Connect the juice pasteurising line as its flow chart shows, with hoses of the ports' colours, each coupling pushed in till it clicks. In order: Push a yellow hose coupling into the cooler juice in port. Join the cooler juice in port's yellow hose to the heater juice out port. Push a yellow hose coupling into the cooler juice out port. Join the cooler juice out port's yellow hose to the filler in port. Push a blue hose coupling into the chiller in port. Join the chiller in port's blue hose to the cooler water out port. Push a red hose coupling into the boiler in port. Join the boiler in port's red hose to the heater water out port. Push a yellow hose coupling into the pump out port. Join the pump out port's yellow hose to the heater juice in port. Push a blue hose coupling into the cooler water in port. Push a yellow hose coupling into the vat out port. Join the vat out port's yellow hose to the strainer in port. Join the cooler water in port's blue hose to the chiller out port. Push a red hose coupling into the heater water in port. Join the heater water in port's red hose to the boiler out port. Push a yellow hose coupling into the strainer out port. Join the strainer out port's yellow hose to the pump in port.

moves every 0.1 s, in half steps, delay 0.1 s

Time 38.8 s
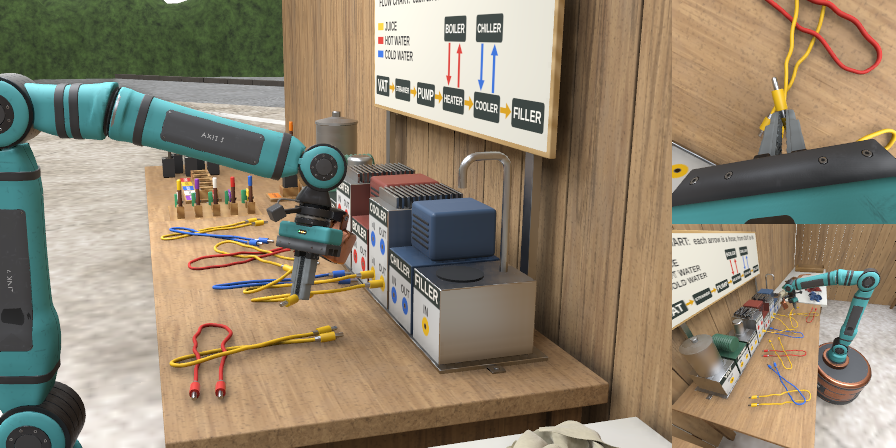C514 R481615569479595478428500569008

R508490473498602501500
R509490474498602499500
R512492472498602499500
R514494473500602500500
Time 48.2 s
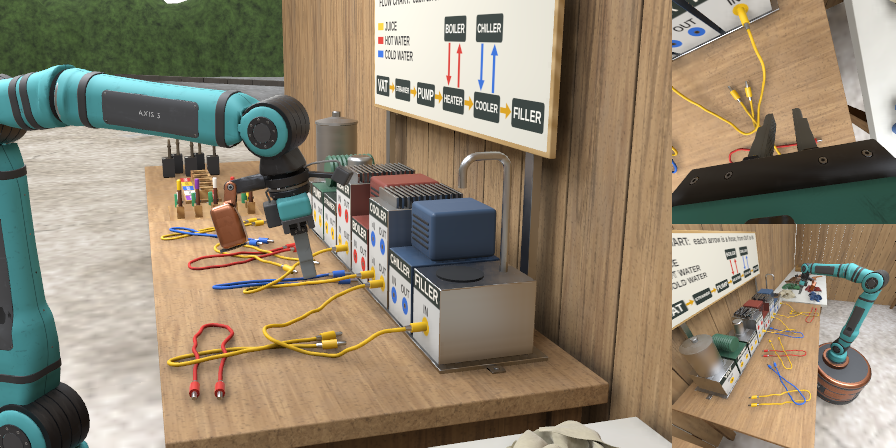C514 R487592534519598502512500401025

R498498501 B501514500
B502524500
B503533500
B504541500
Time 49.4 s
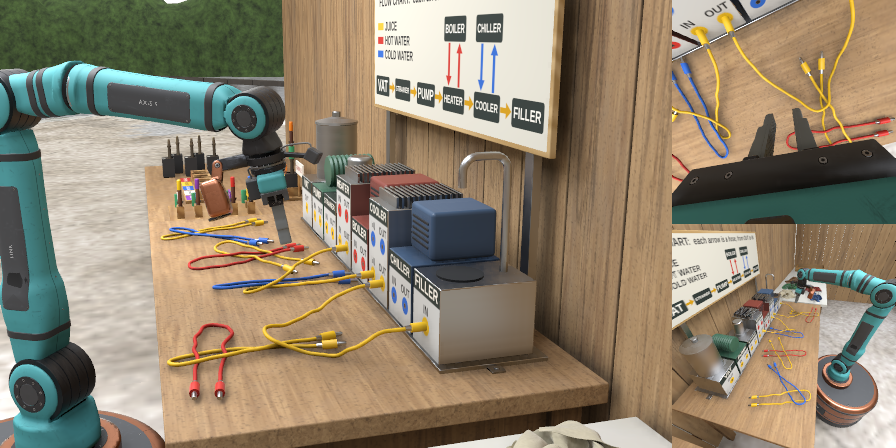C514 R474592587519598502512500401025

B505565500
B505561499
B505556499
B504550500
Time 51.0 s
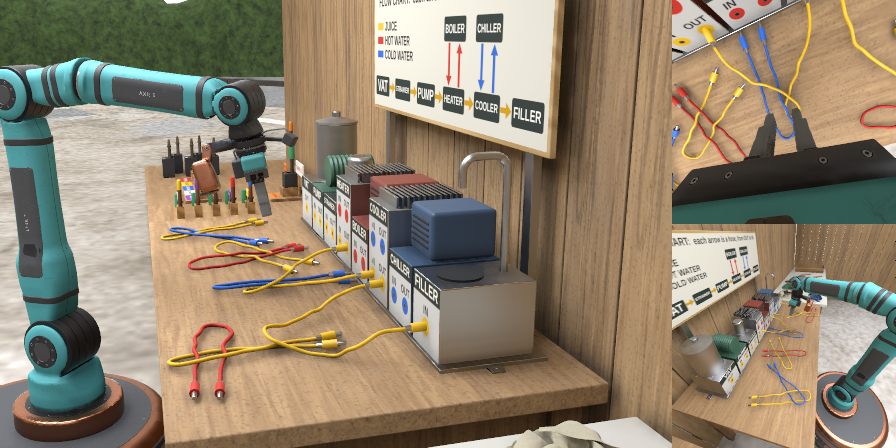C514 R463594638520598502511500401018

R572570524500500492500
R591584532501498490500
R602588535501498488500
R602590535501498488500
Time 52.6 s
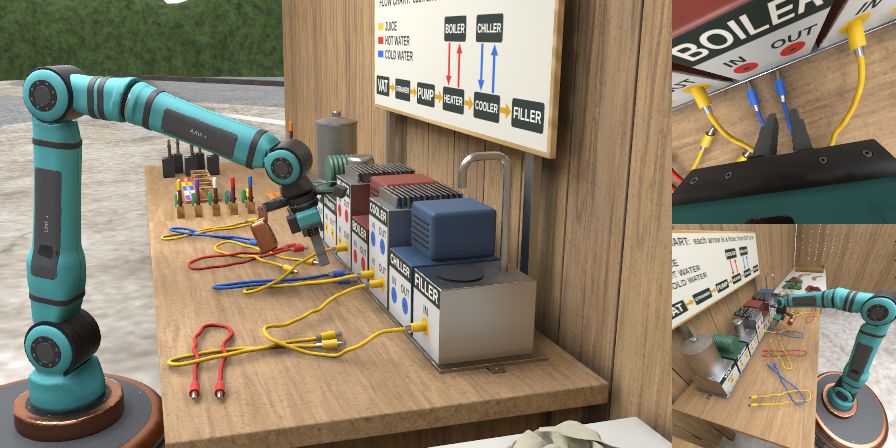C514 R492624647530595503512500401018

R520554503
R516546502
R512534501
R506520502
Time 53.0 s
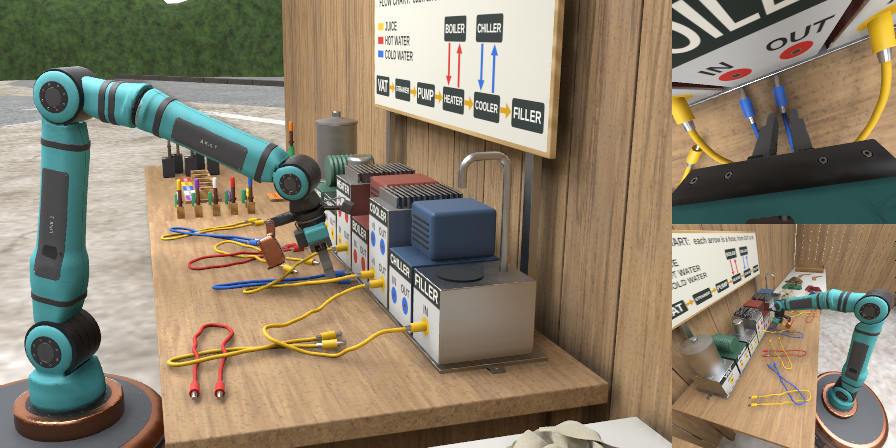C514 R495632647529596504513500401018

hold
hold
hold
R498498501500500500482
hold
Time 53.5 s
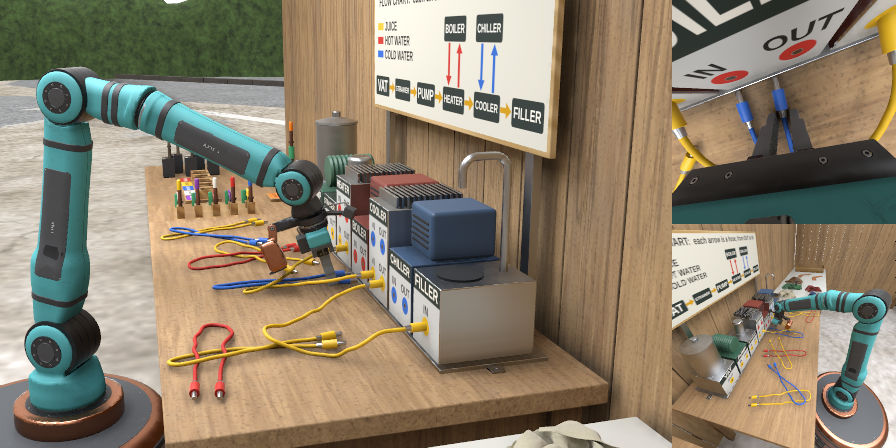C514 R496634647529596504513500401018

hold
hold
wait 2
R498486499
R497472497
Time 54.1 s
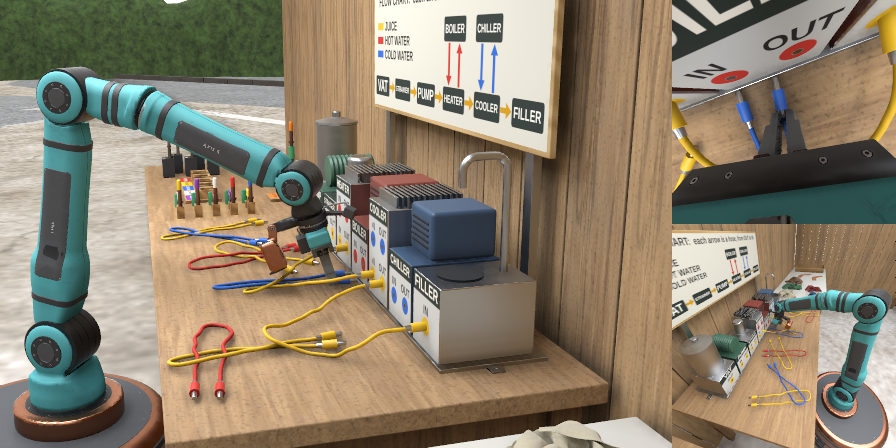C514 R496634647529596504513500401008

R496446484
R495426467498498499500
R492416440499496498500
R491420412501494498500
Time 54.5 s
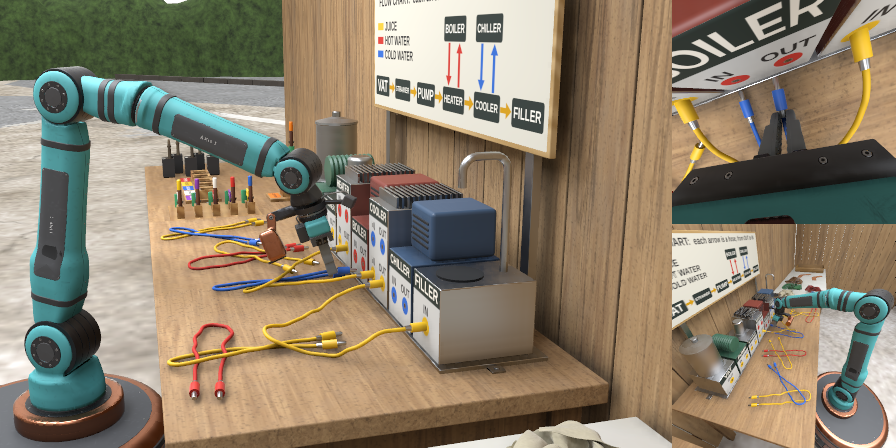C514 R496626644529596504514500401008

R491434390501494498500
R496448374501494498500
R498466365499492498500
R503480362499492498500
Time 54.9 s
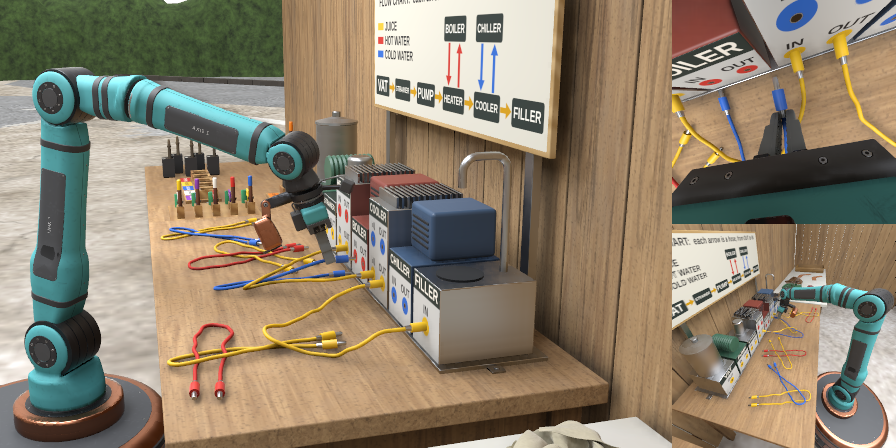C514 R495616626530595506517501401008

R510496360499492498500
R518508362499492498500
R530522369499492498500
R541532383499494498500
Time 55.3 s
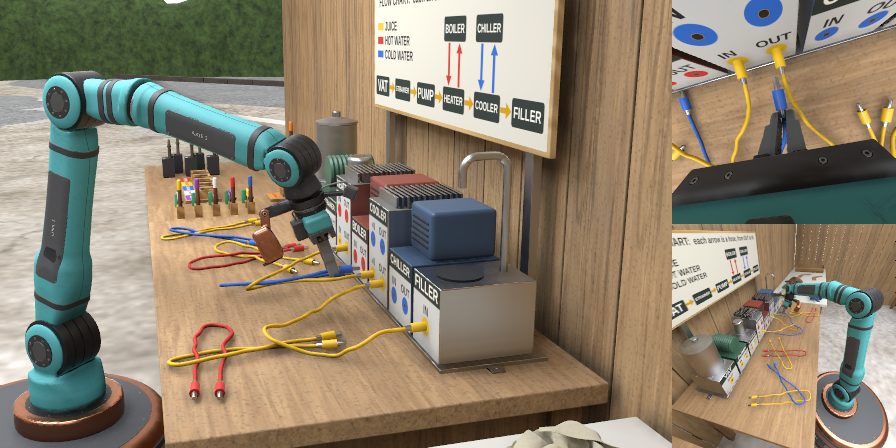C514 R498616601531595508523500403008

R552536409499494498500
R555534436
R547526465
R535516487
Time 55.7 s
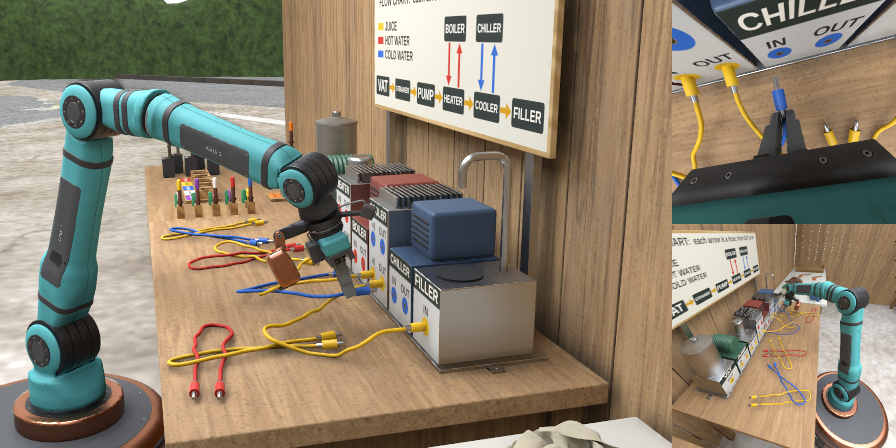C514 R506622588531595508525500403008

hold
R508500502
hold
hold
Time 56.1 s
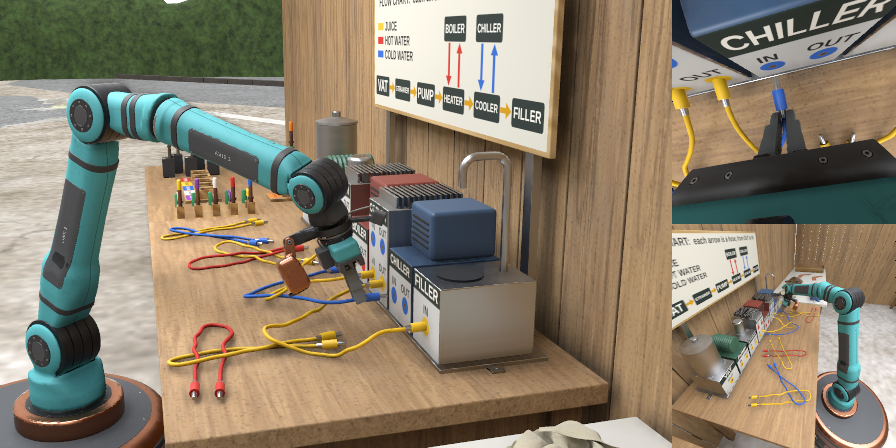C514 R509623588531595508525500403008

hold
hold
hold
hold
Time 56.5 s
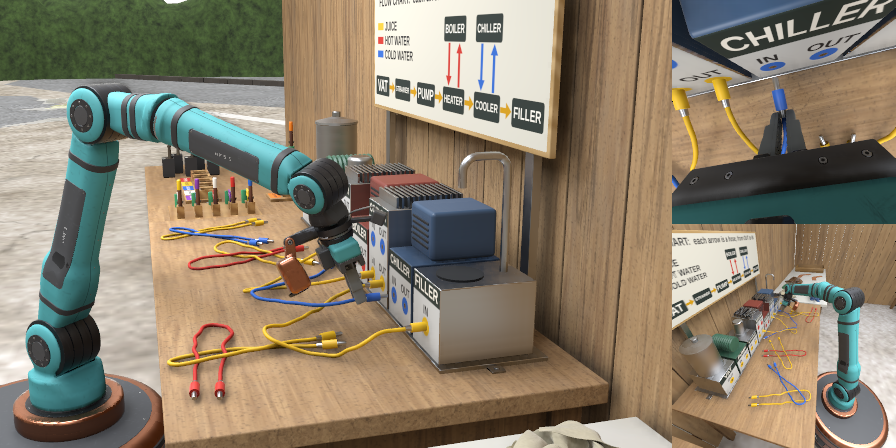C514 R509623588531595508525500403008

hold
hold
hold
hold
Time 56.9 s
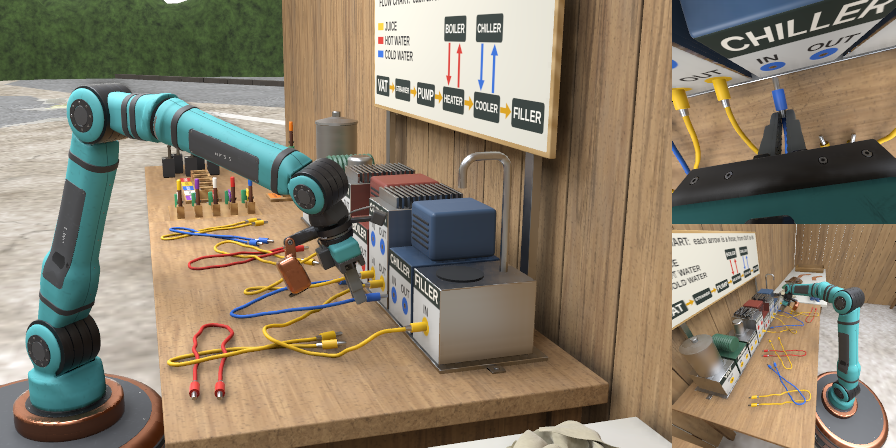C514 R509623588531595508525500403008

hold
hold
hold
R506496502
R512496503
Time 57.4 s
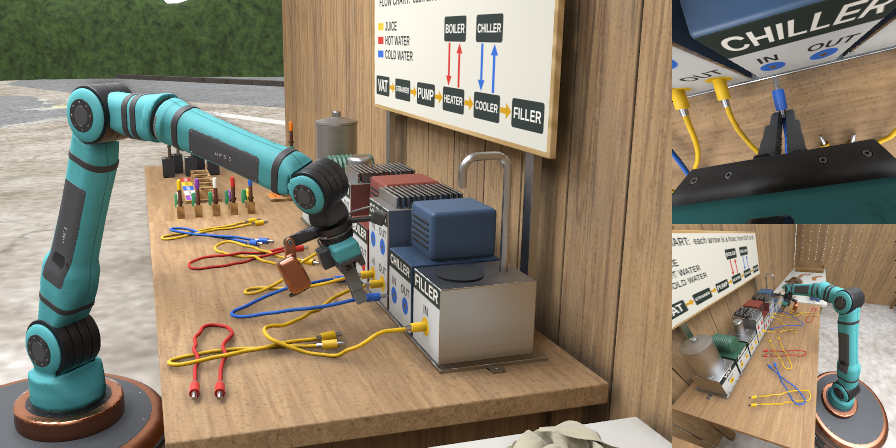C514 R509623588531595508525500403008

R517496505
R519496505
R517494505500500500500
R513496504
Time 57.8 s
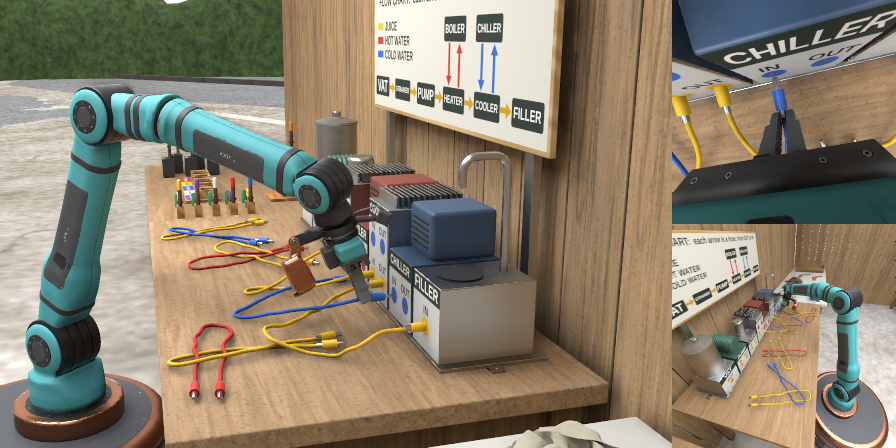C514 R512623589531595508525500403008

R509496505
hold
hold
hold
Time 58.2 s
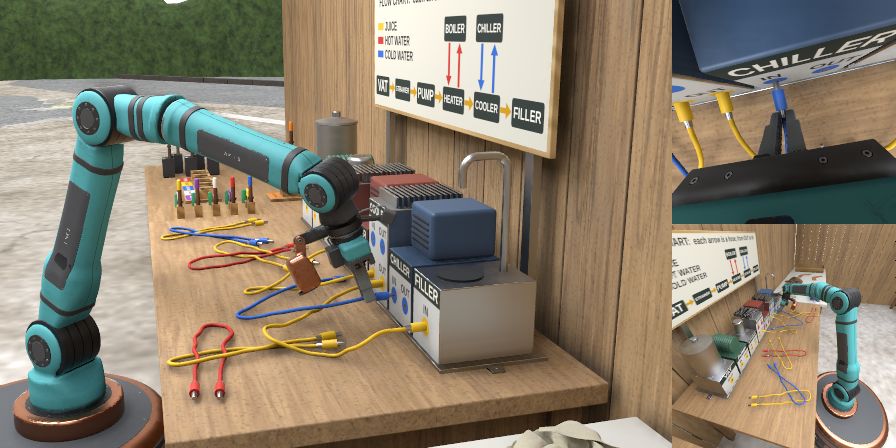C514 R513623589530595508525500403008

R510498503
R517498505
R523498506501500496500
R527498508
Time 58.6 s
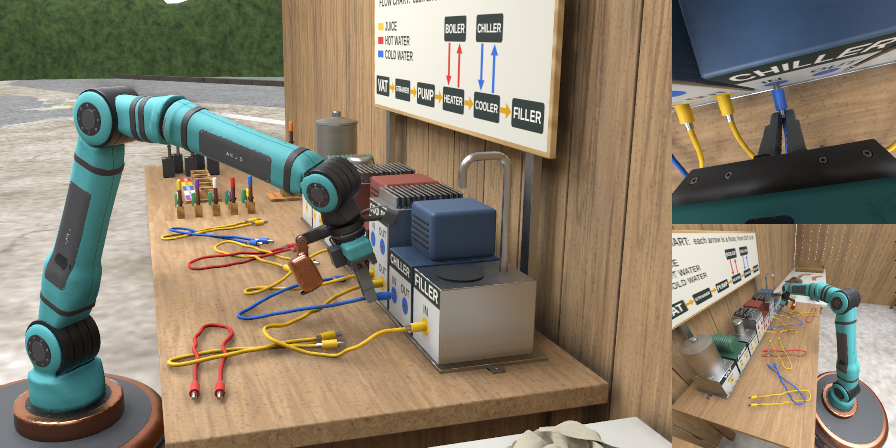C514 R515623589530595508526500403008

R526496509502500494500
R528496510
hold
R523498506
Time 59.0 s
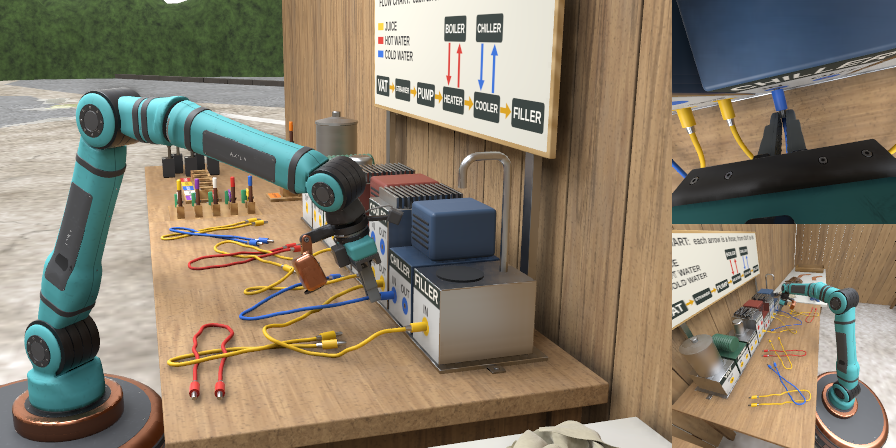C514 R516623589529595509526501403008

R513498504
R506498502500502494500
R498498501
R494498500499502496500
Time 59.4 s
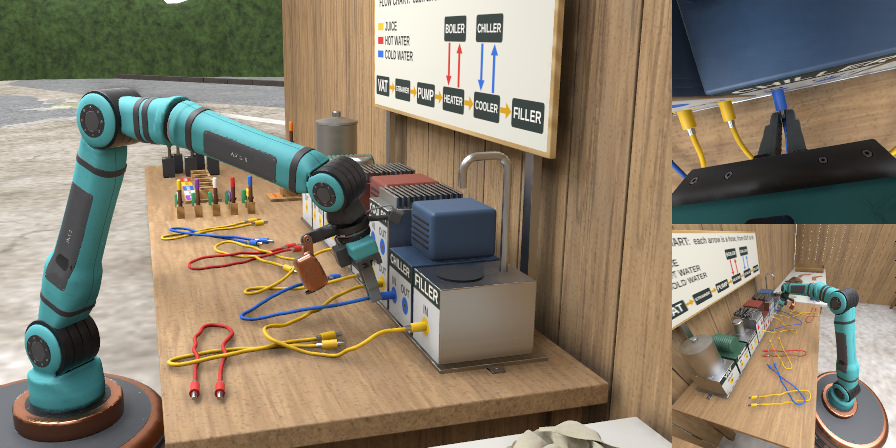C514 R516623589530595508526500403008

R494498500
hold
hold
R495496503500498500517
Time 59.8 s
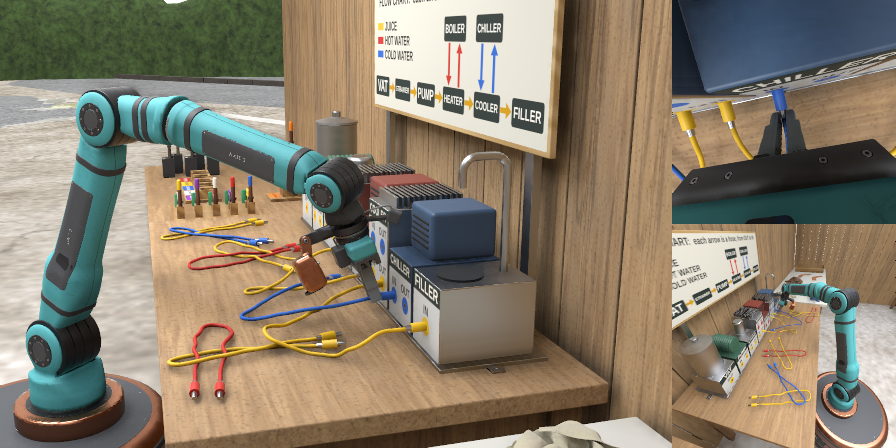C514 R516623590531595508525500403008

hold
hold
hold
R496492501
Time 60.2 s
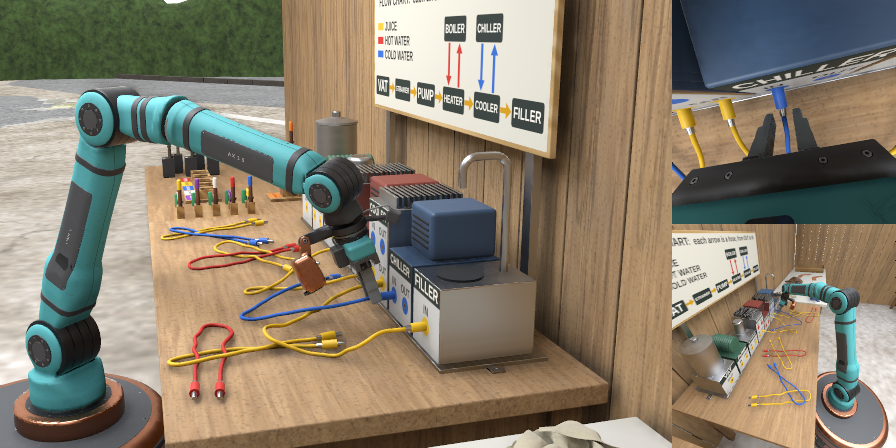C514 R516623589531595508526500403025

R494484500
R489468501
R484450504
R476442518500494500500
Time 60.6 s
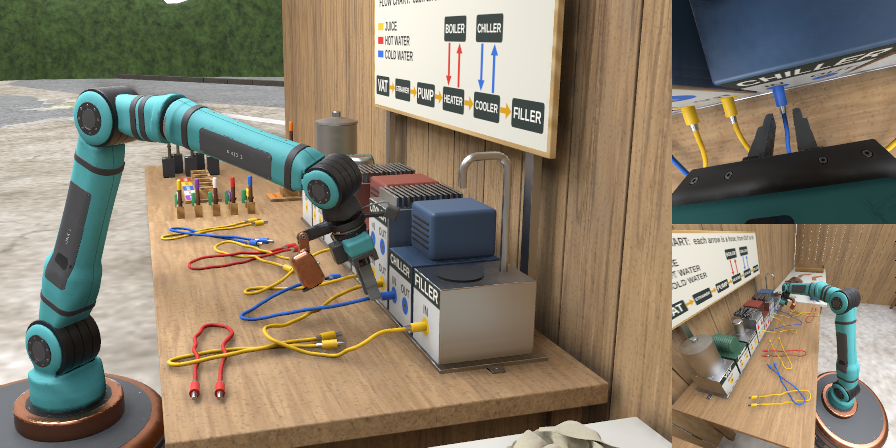C514 R514619589531595508526500403025

R465442544500486500500
R455452579500476500500
R447464610499466502500
R441478631499460502500
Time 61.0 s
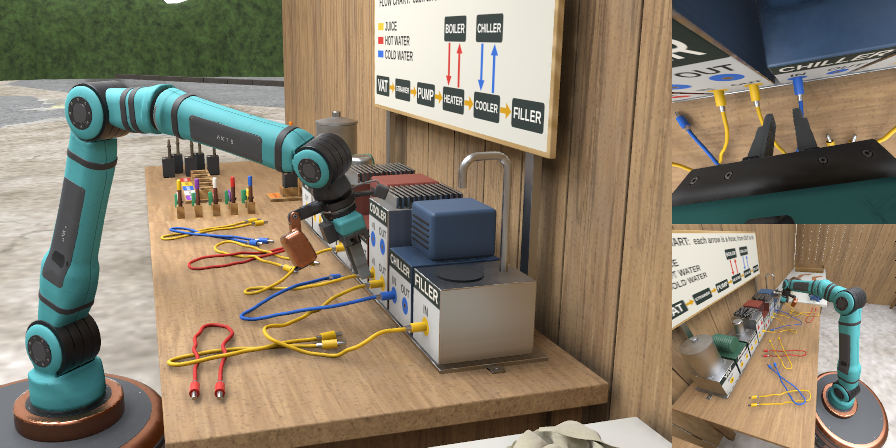C514 R509612597530595511534500406025

R437488642499456502500
R436498646502454501500
R437512644502454501500
R438528639501456502500
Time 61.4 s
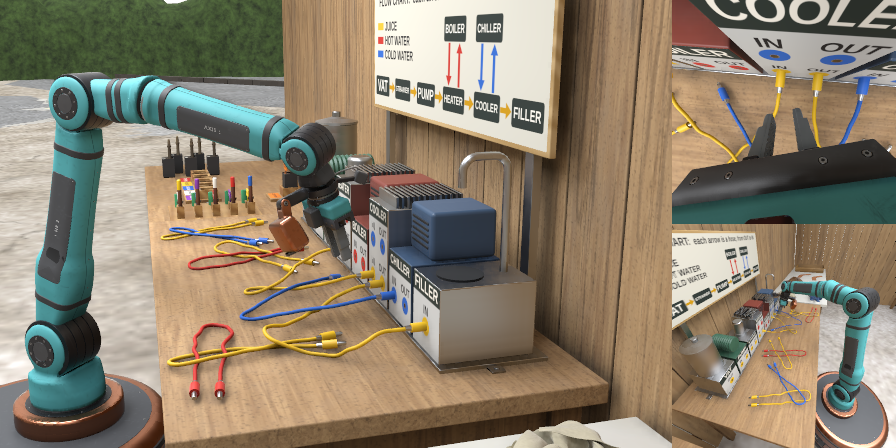C514 R500611620526595517556500417025

R444546628499460502500
R452554605499468502500
R464552577500476500500
R476538547
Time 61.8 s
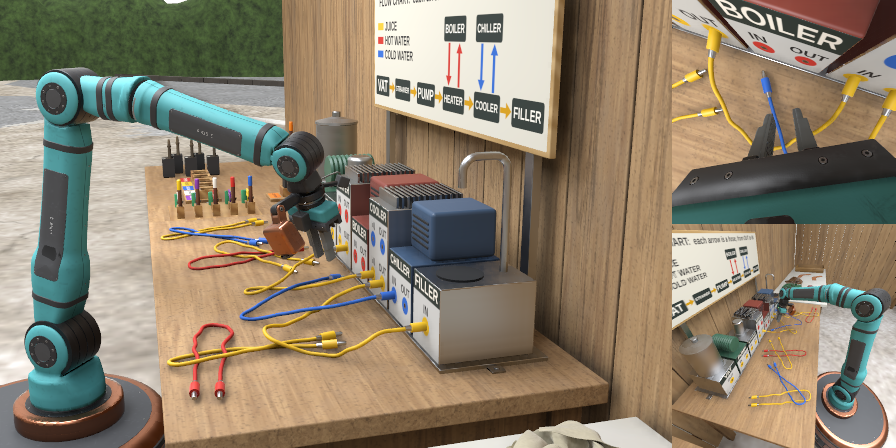C514 R491619641521595522573500432025

R487520525502492501500
hold
hold
R498498501
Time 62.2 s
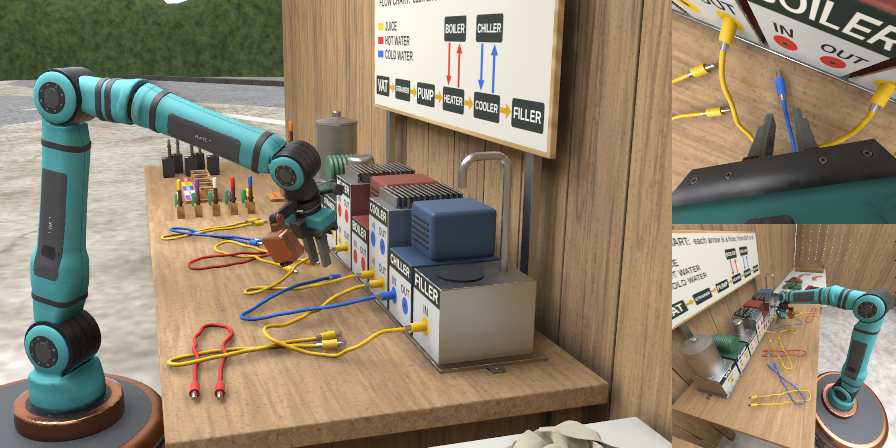C514 R490622644520595524575501434025

hold
R499500502498500501493
R506512510487502509500
R512524516479504517500
R515538519474504520500
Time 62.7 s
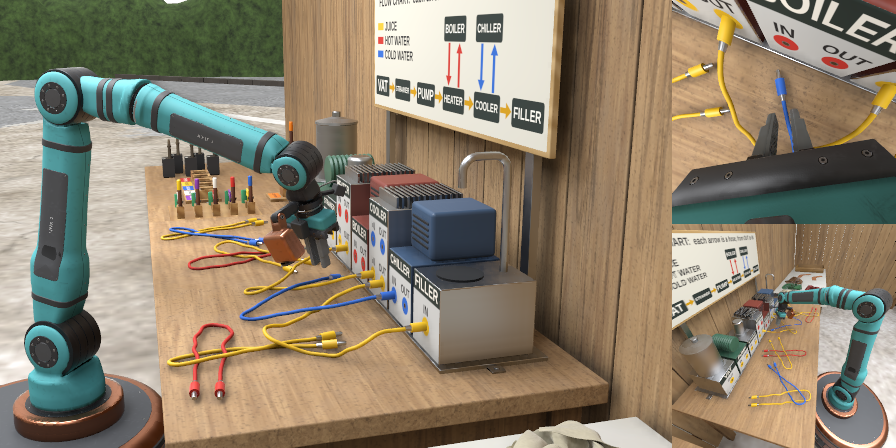C514 R490623645517596520575500434018

R514544516479504517500
R509542513485502510500
R504532507
R501520504
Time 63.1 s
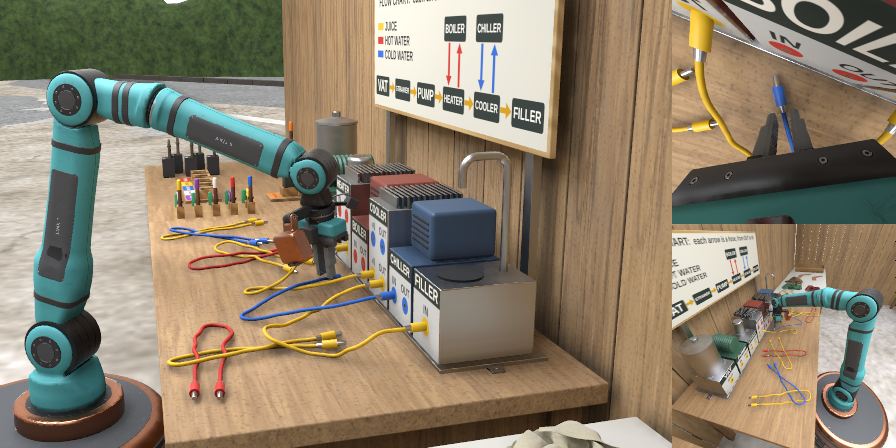C514 R493630647509599509574499433018

R499510502499500502500
hold
hold
hold
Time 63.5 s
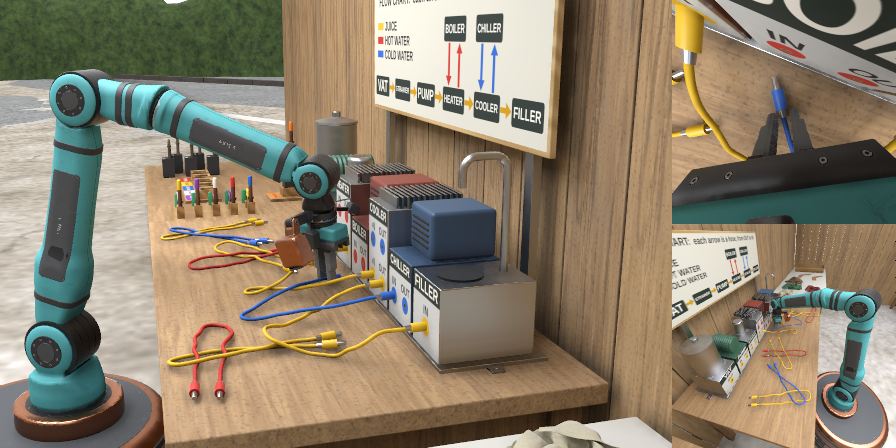C514 R493633647508599508574500433018

hold
R498496501501500498482
hold
hold
hold
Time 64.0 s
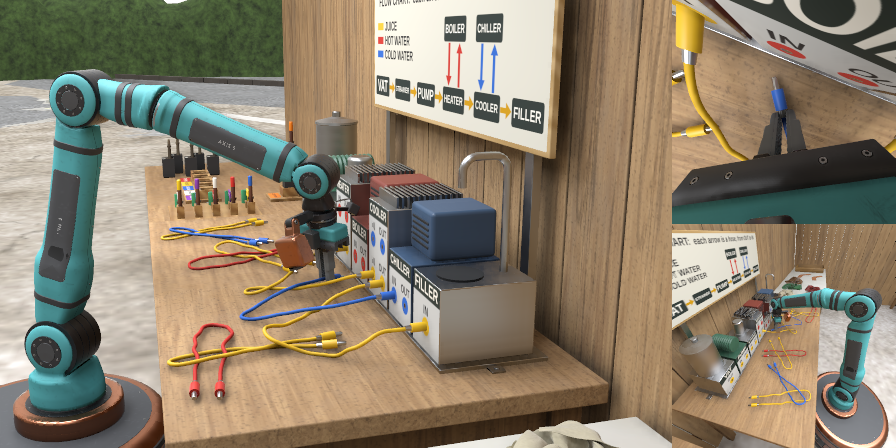C514 R493633647508599509574500433008

R498498501
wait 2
R498486501
R496472499
R491448489500504500500
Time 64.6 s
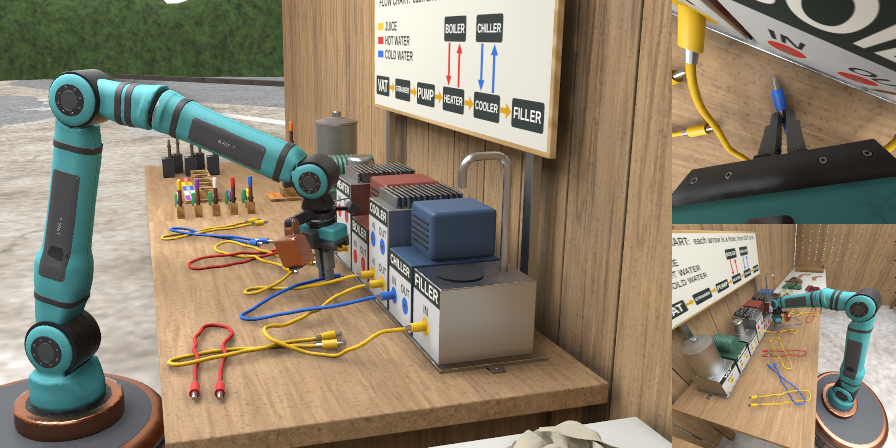C514 R493631647508599509574500433008

R487428473502510499500
R481418449503518497500
R481420426506526493500
R488434403507536490500
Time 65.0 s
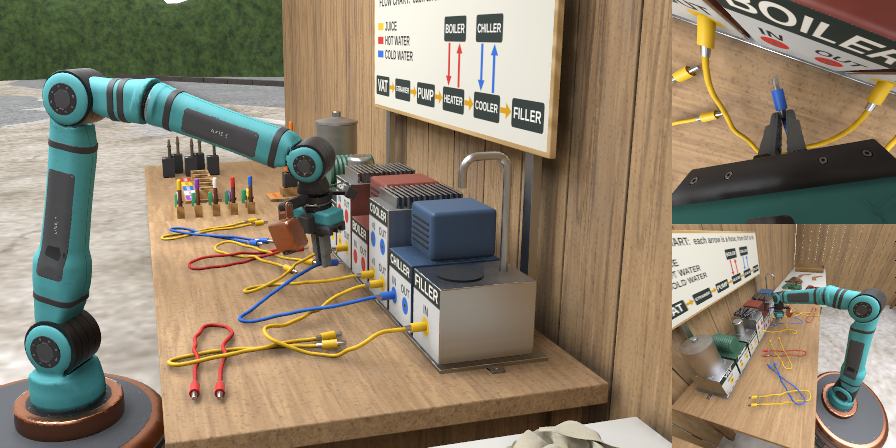C514 R490620641511599510568500427008

R500448390510544488500
R514456382510548488500
R529458381508548486500
R538452386506548485500
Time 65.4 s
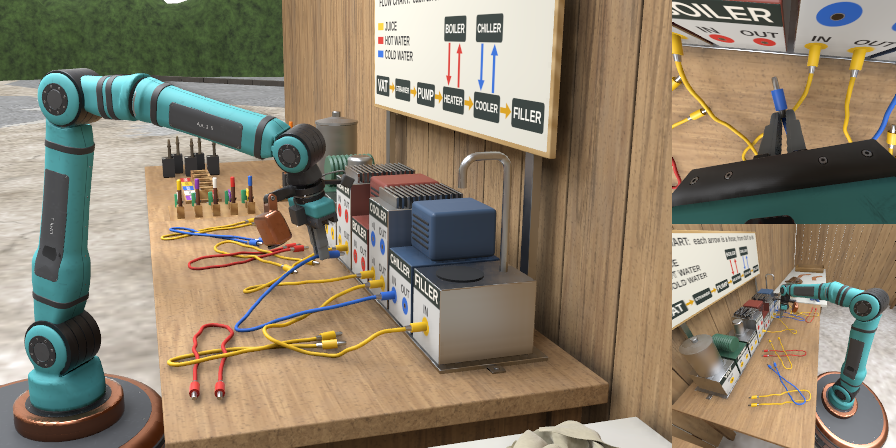C514 R492612622520597511547501412008

R546448396504544485500
R550454418503536488500
R550466441503528490500
R542482468
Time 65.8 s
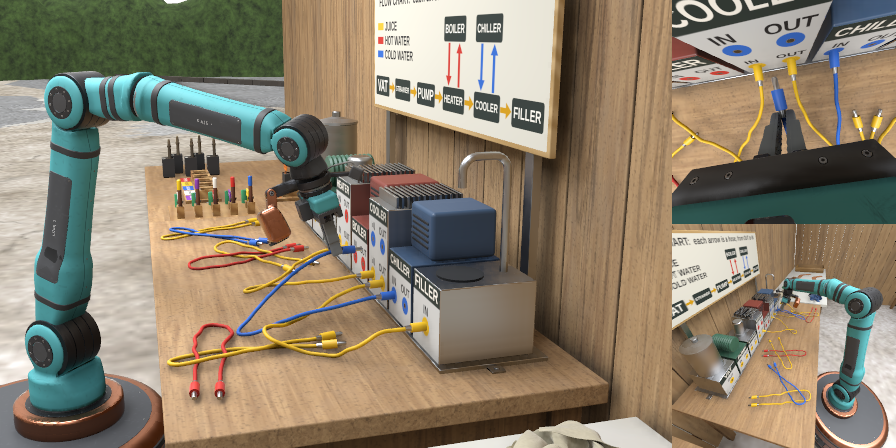C514 R499605608528596509529500404008

R530492488
R517496499499504498500
hold
hold
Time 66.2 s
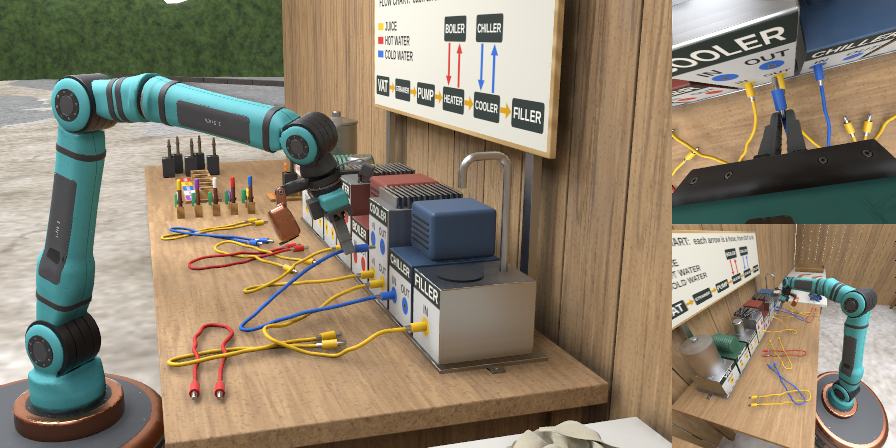C514 R504604606531595507523500403008

hold
R503498503
R511498505
R517496505
R519496505
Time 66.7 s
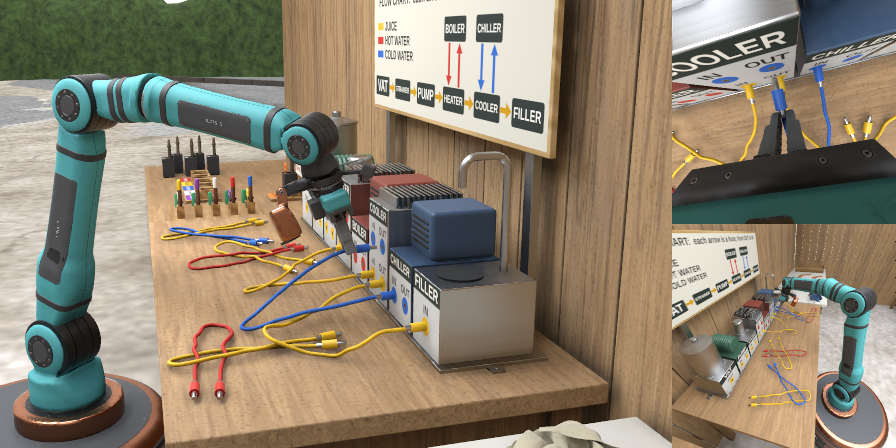C514 R506605606531595507523500403008

R517496507
R515496506
hold
hold
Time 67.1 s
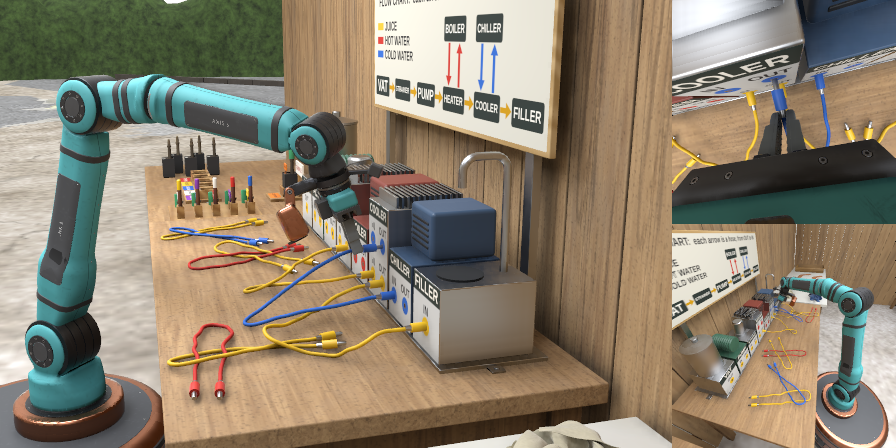C514 R509605607530595507523500403008

R501496502501502498500
hold
hold
hold
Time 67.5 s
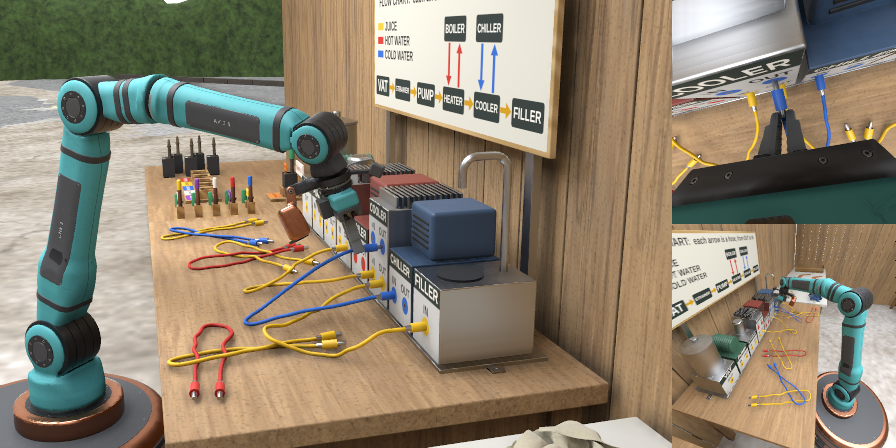C514 R509605607530595507522500403008

R510496503
R517496505
R525496507501500496500
R527496508
R527496508502500494500
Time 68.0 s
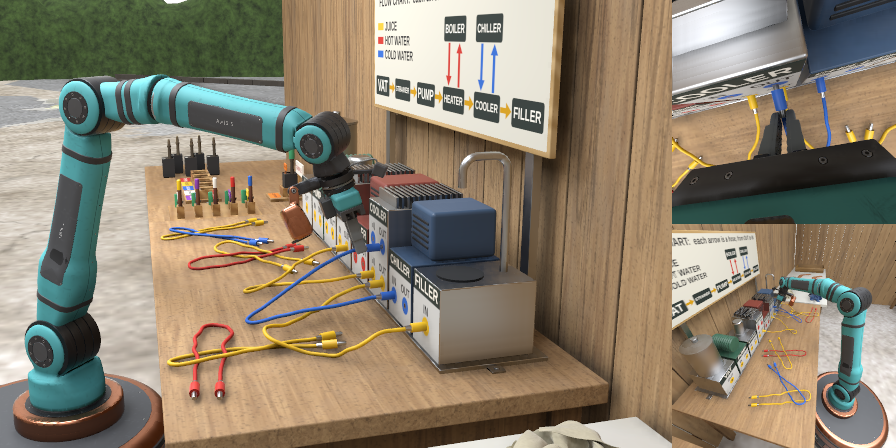C514 R510604607530595507523500403008

R529498508
R529498508
R519498505
R513498504
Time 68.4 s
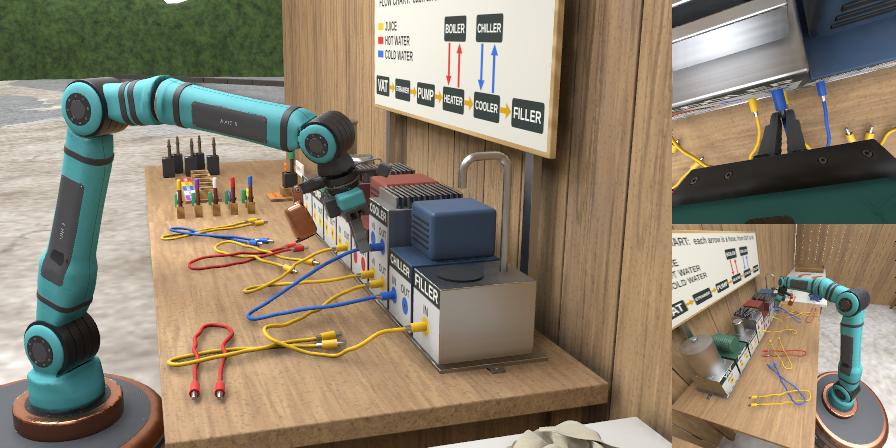C514 R512604607529595508523501403008

R506498502
R498498501500502494500
R494498500499500496500
R492498500
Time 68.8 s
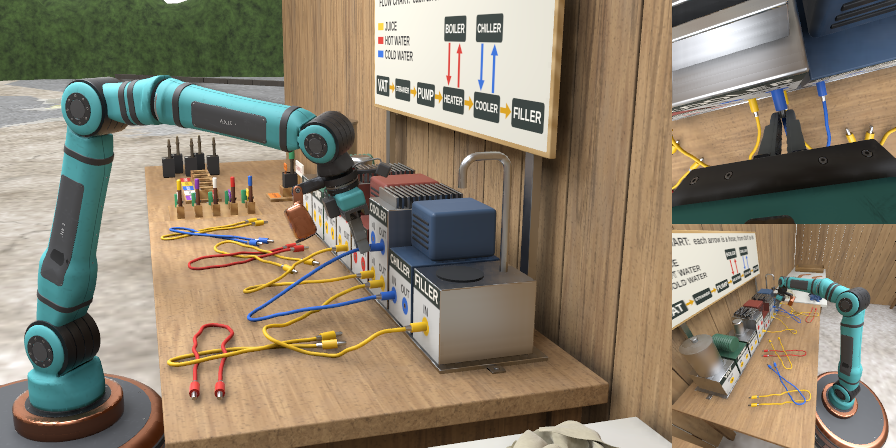C514 R512604607530595507523501403008

hold
hold
R496496501500500500500
hold
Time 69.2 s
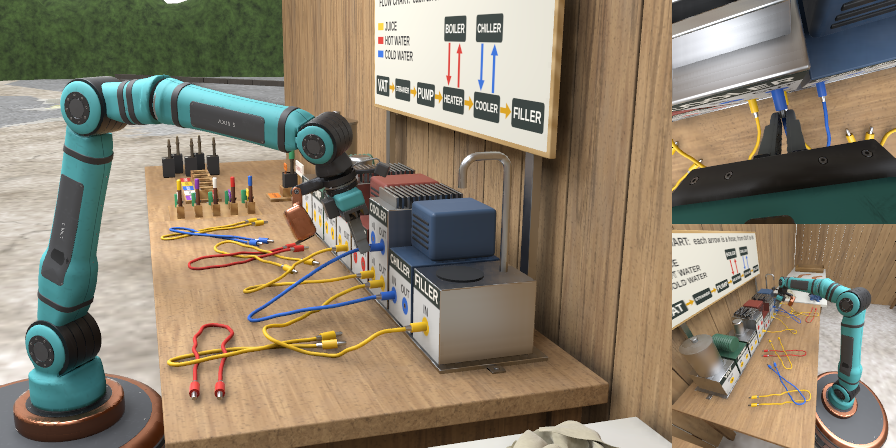C514 R512604607531595507523500403008

hold
hold
R496496501500500500517
hold
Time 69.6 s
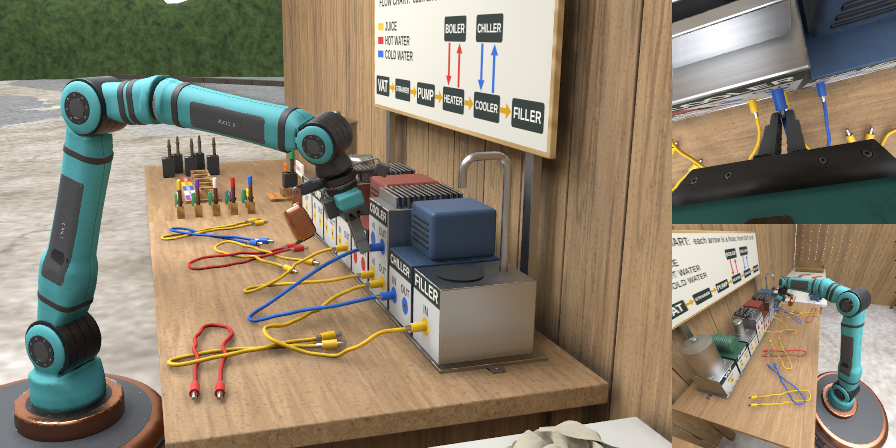C514 R512604607531595507523500403014

hold
hold
R498496499
R494490498
R488480499
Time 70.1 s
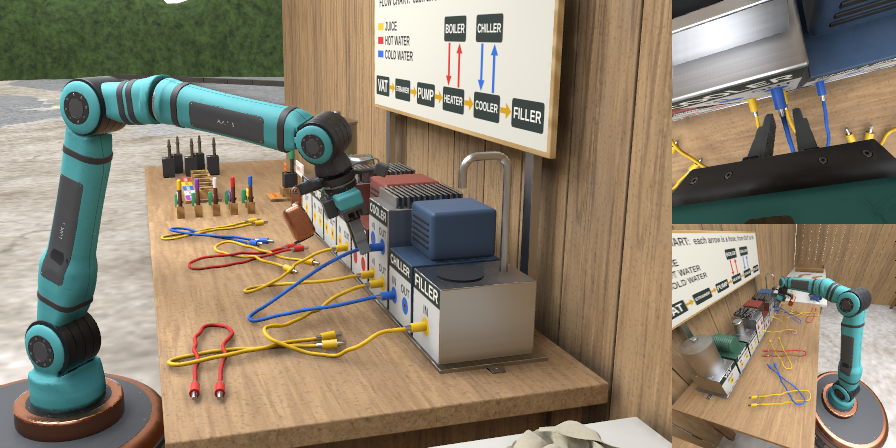C514 R511604607531595507523500403025

R482464503
R477450508
R468454533500498500500
R458470563500494500500
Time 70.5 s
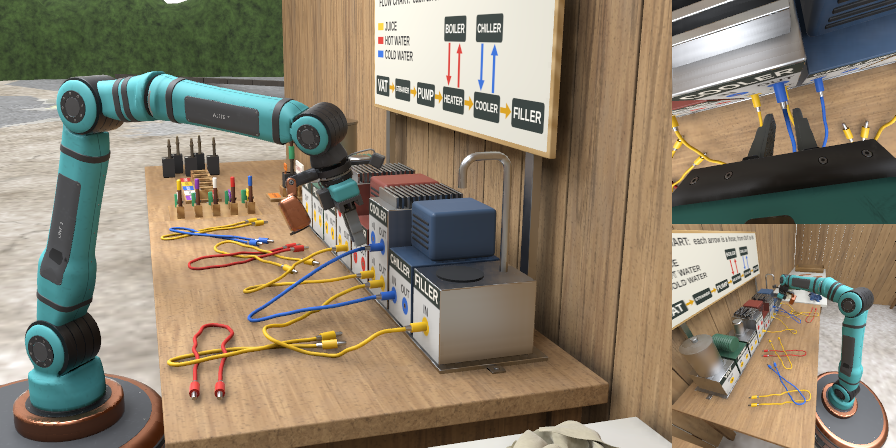C514 R509599608531595507523500403025

R445496599499492502500
R438518624499490502500
R431532643499488502500
R429538649500488500500
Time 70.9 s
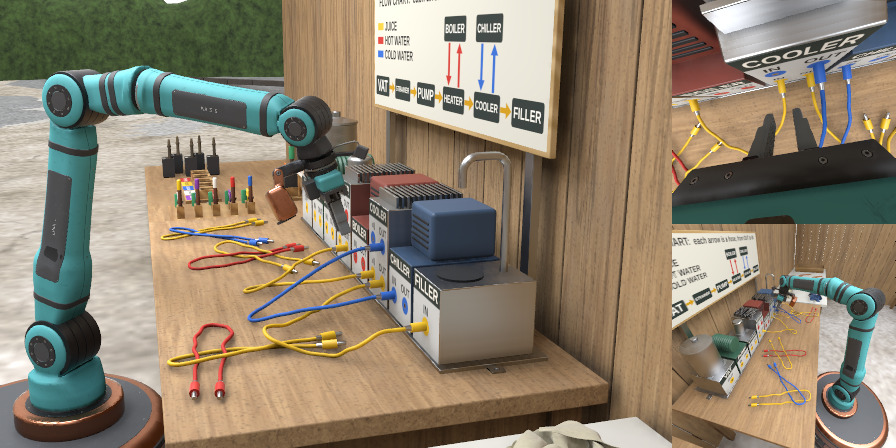C514 R501599623530595508527500404025

R429540650500486500500
R429540650502486501500
R428536652502486501500
R428532652502488501500
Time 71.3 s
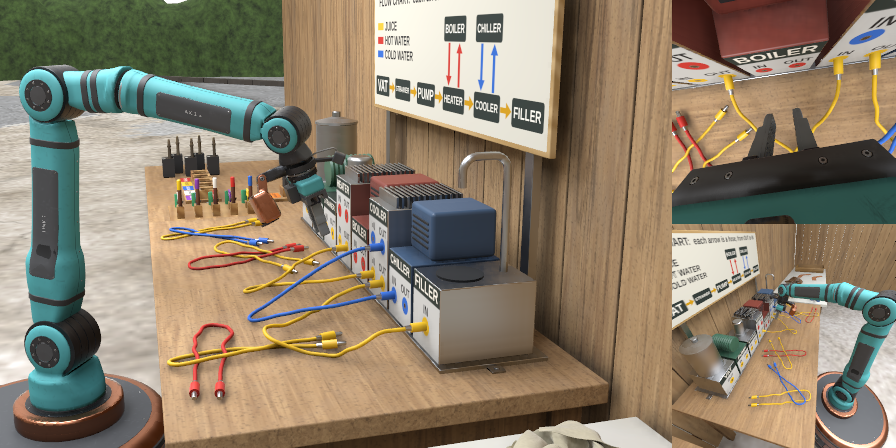C514 R488607651529595511535500406025

R428524654499488502500
R428520654499488502500
R428520654501486502500
R428524654502486501500
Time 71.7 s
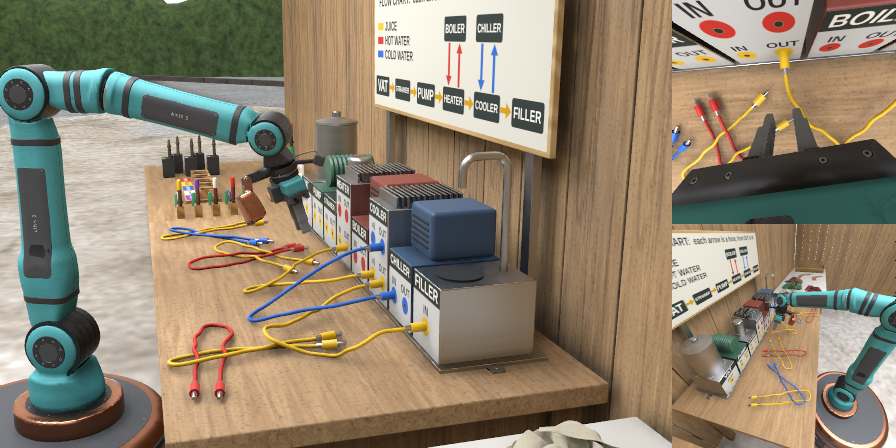C514 R477611676528595512541500409025

R432536645502486501500
R438548634502488501500
R449550608502490501500
R461544579
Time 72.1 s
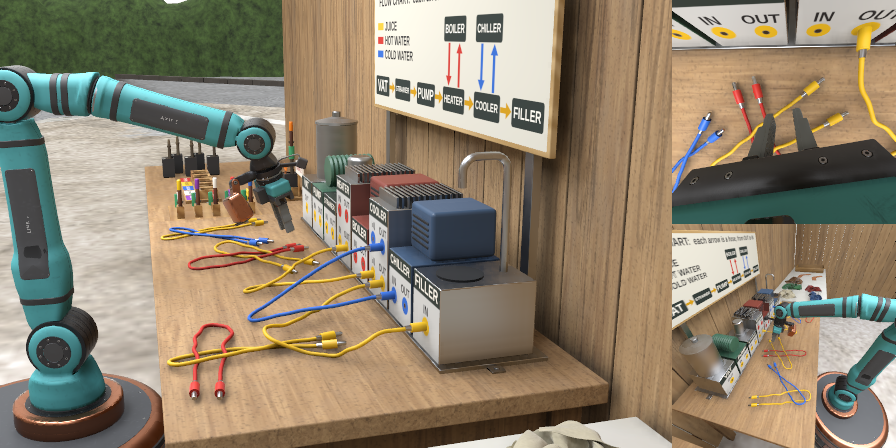C514 R468617696527595514546500411025

R476530547
hold
R495504509500498500500
hold
